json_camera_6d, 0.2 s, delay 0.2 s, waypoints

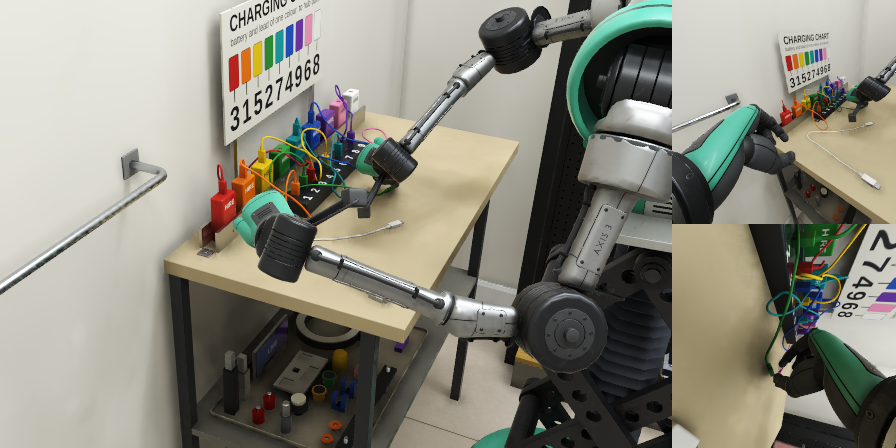R 106 -88 1600, 46 27 85, -73 -42 53, 3, tips 15 34 124, 16 60 125, 6 44 74, -10 40 66, -22 39 60. L -68 17 1135, 16 39 91, 53 74 -41, 8, tips 15 -31 125, 15 -64 125, 6 -44 74, -10 -40 66, -21 -39 60. Base. Camera 744, 4 -87 -50
{"right": {"position": [0.106, -0.088, 1.600], "rotation": [-0.503, 0.864, -0.008, -0.735, -0.423, 0.531], "gripper": 0.003, "thumb": [0.015, 0.034, 0.124], "index": [0.016, 0.060, 0.125], "middle": [0.006, 0.044, 0.074], "ring": [-0.010, 0.040, 0.066], "little": [-0.022, 0.039, 0.060]}, "left": {"position": [-0.068, 0.017, 1.135], "rotation": [0.834, -0.545, 0.088, 0.529, 0.743, -0.410], "gripper": 0.008, "thumb": [0.015, -0.031, 0.125], "index": [0.015, -0.064, 0.125], "middle": [0.006, -0.044, 0.074], "ring": [-0.010, -0.040, 0.066], "little": [-0.021, -0.039, 0.060]}, "base": [0.000, 0.000, 0.000]}

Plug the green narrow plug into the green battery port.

{"right": {"position": [0.103, -0.090, 1.602], "rotation": [-0.503, 0.864, -0.007, -0.735, -0.423, 0.530], "gripper": 0.000, "thumb": [0.015, 0.035, 0.124], "index": [0.016, 0.059, 0.125], "middle": [0.006, 0.043, 0.074], "ring": [-0.010, 0.040, 0.066], "little": [-0.021, 0.039, 0.059]}, "left": {"position": [-0.067, 0.017, 1.135], "rotation": [0.834, -0.545, 0.089, 0.529, 0.743, -0.410], "gripper": 0.007, "thumb": [0.015, -0.031, 0.125], "index": [0.015, -0.063, 0.126], "middle": [0.006, -0.044, 0.074], "ring": [-0.010, -0.040, 0.066], "little": [-0.021, -0.039, 0.060]}, "base": [0.000, 0.000, 0.000]}
